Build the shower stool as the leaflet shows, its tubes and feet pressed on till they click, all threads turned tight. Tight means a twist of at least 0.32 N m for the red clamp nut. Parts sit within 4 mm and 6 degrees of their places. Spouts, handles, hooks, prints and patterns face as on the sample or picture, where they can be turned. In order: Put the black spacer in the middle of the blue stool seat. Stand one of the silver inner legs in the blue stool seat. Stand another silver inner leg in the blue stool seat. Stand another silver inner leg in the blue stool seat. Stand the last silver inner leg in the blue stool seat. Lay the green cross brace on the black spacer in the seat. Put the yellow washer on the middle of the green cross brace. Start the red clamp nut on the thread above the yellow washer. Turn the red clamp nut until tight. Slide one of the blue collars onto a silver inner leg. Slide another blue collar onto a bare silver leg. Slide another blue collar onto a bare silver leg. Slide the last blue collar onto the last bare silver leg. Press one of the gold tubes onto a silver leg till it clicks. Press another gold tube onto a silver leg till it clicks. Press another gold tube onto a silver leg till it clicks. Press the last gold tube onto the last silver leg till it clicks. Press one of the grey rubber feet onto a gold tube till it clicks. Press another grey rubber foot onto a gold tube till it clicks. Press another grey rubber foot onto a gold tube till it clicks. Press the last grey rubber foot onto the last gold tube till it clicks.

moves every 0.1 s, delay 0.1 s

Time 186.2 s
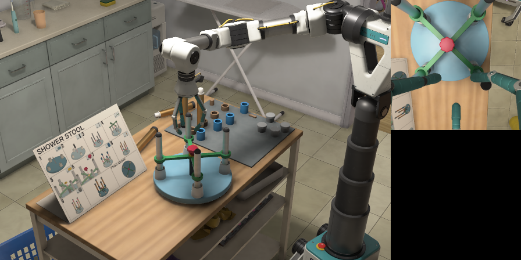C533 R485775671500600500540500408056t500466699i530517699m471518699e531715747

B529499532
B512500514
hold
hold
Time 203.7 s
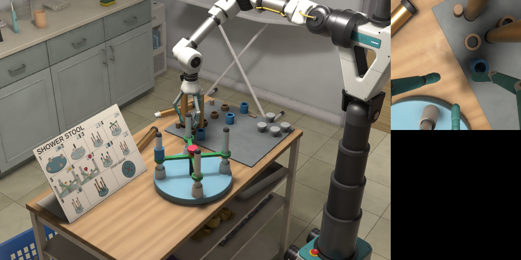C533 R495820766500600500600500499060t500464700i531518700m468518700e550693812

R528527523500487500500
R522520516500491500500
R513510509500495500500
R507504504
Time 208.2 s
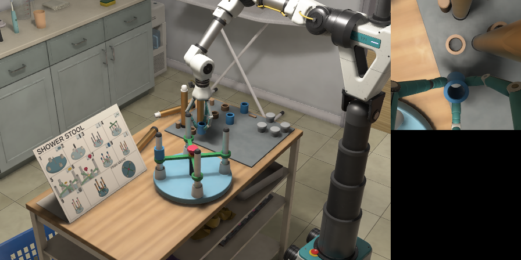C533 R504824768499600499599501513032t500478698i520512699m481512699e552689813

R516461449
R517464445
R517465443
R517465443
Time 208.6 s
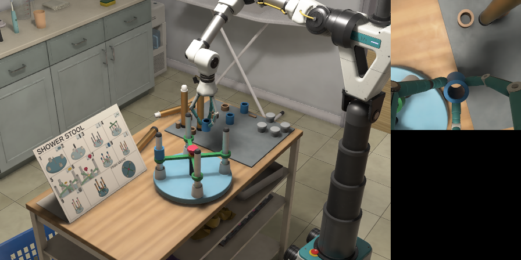C533 R510810747499600500599501513032t500478698i520512699m481512699e551689812

R515465443
R513465443
R510464442
R507464442
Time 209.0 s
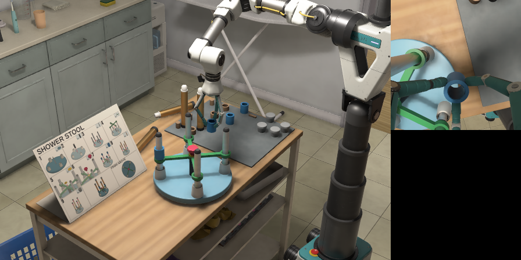C533 R514798728499600500599501513032t500478698i520512699m481512699e547699808

R502464442e478539469
R499464443
R494464442
R492464443
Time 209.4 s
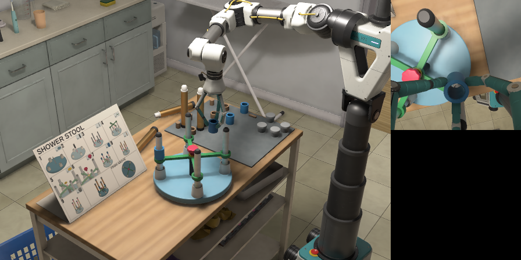C533 R513787708500600499599500513032t500478698i520512699m481512699e539713796

R488464443
R485464444
R483465445t500519494
R482465445e479500442
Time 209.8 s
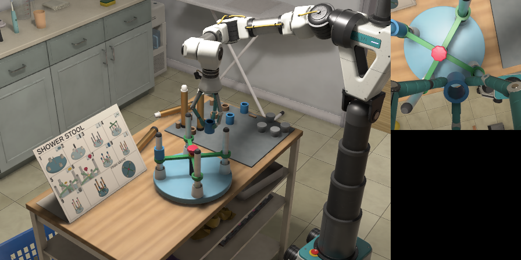C533 R508776691500600500599500513032t500478698i520512699m481512699e531721776

R482467445e480487444
R482472445e482479446
R484491452t500520494i471484488m528483488e488487454
R487511461
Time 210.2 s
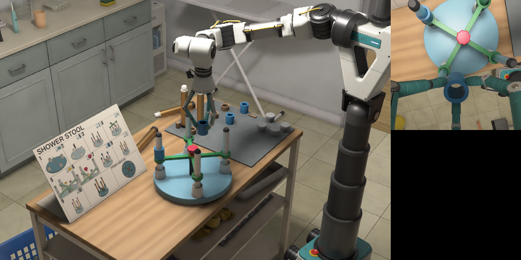C533 R502768673500600500599500513032t500478698i519512699m481512699e524717756

R492523476
R496523488
R500515496
hold
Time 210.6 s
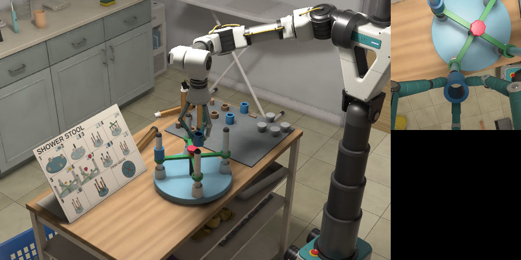C533 R499775666500600500599500513032t500478698i519512699m481512699e524719750

R502502500t500519495i472484488m528484488
hold
hold
Rt500518494i473485489m526485489
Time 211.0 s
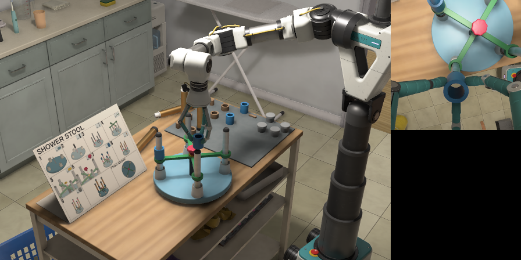C533 R499776666500600500599500513032t500477698i520511699m481512699e524719751

Rt500518495i474486490m525485490
R502498500t500517495
R502498501
hold
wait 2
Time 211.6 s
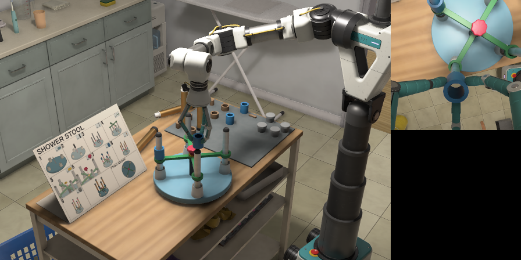C533 R499776667500600499599500513032t500477698i520511699m481512699e524719751

hold
R501503499500500499500
R500508499499500498500
R500512499
R500513500
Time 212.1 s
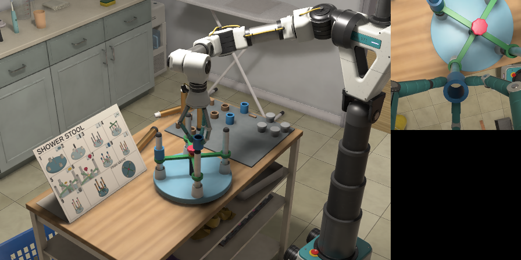C533 R499778666501600499599499513032t500477698i520511699m481512699e525720751

R501517500
R502523501
R502533500
R502541500
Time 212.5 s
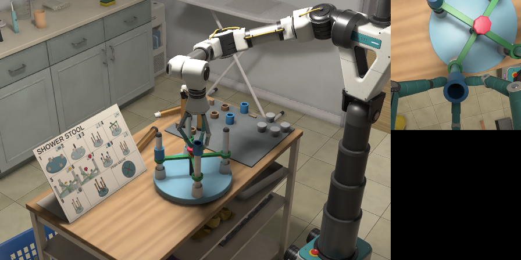C533 R499786666502600499599499513032t500477698i520511699m481512699e525723752

R502545500
R501545500
R502537500
R502529501
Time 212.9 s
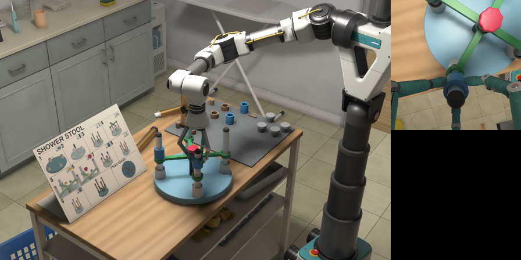C533 R499803666502600499599498513033t500477698i520511699m481512699e527729751

R502520500
R502514500
R502507500
hold
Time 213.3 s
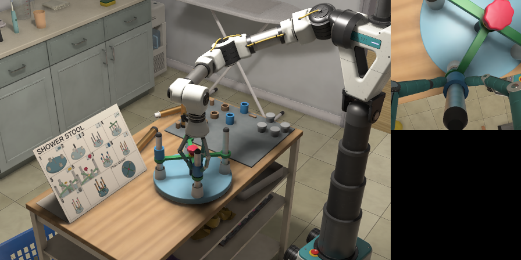C533 R499808666502600499599499513032t500477698i519511698m481511699e528731751

hold
hold
R502499500t500509498i487493496m513493496
R503499499t500499500i500500501m500500501
Ri501500500m499500500
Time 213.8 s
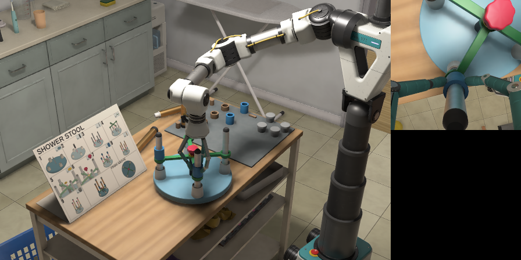C533 R499808666501600499599499513034t500476699i520512699m480512699e528731751

R503497499t500499500i501501500m499501500
R503488499t500499499i501501499m499501499
R503476499t500498500i502502500m498502500
R502458499t500491500i508505500m492505500
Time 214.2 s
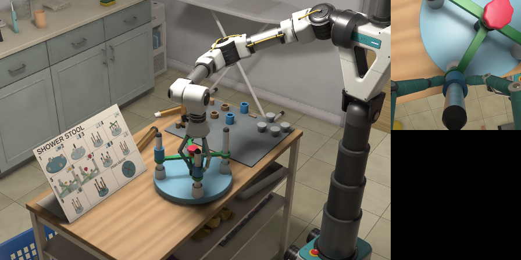C533 R499804666502600499599499513041t500472698i523513699m477514699e528730751

R502445500t500488501i509505501m491505501
R502435502t500493501
R504434507
R508449524
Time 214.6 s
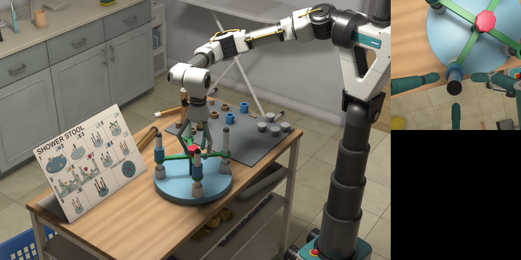C533 R500783667501600498599499513059t500463699i531518700m469518700e525723752

R514470543
R518492558
R520506565
R520514566
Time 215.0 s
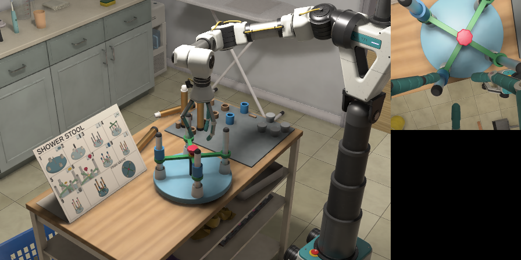C533 R505780687501600498599499513059t500463699i531518700m469518700e528719770

R520517566
R521517565
R521516565501500500500
R521516565
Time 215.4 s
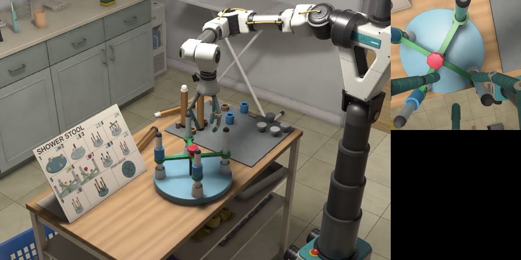C533 R511787709501600499599500513059t500463699i531518700m469518700e536712792

R521516565
R521517566
R521517566
R521517566
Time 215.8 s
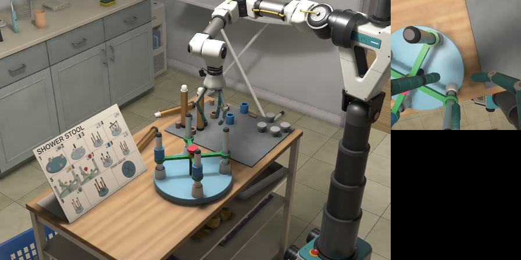C533 R517792729501600499599499513059t500463699i531518700m469518700e548696810

R520516566
R520516566e536452523
R521517566e535457519
R520517566e533462515
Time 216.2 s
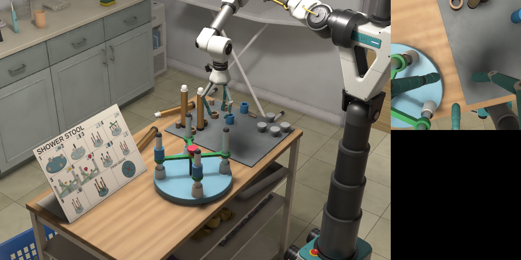C533 R524799755501600499599499513059t500463699i531518700m469518700e560679819

R521517566e531466512
R521517566e528471509
R521517566e526477508
R520517566501500501500e524483507
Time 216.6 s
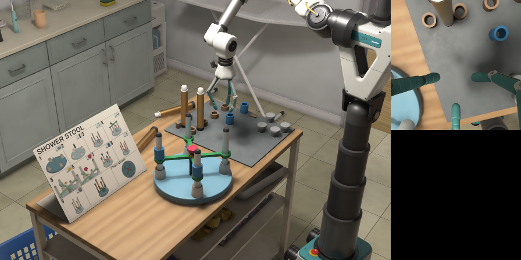C533 R529805775501600499599499513059t500463699i531518700m469518700e571668822

R520517566e522488507
R520521563e518497508
R519527559e513507509
R515537548
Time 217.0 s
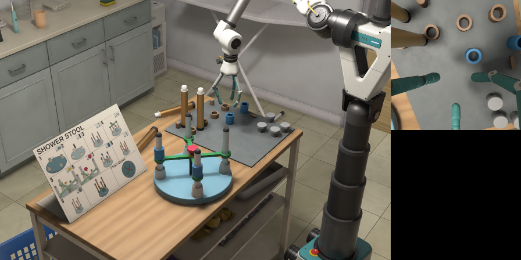C533 R536812797500600499599500513059t500463699i531518700m469518700e578665825

R511543536
R507541520
R504532509
R502519502
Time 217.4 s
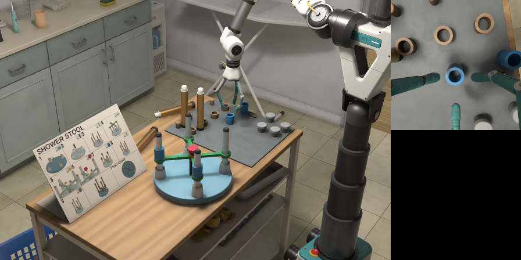C533 R538827807500600499599500513059t500463699i531518700m469518700e574673826

hold
hold
hold
hold
